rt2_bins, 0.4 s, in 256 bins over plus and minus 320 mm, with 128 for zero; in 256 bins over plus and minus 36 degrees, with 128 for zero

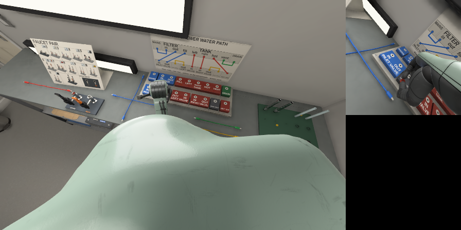R 506 -77 1010, -1 -2 -100, 97 -23 -1, 3, tips 22 38 129, 24 69 131, 8 52 85, -13 49 76. Base. Camera 86 -20 1641, 38 -14 -91, -34 -94 0

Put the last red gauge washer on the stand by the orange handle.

0 150 178 127 128 128 213 254 128 128 128 128 128 128 128 128 128 128 128 128 128 128 128
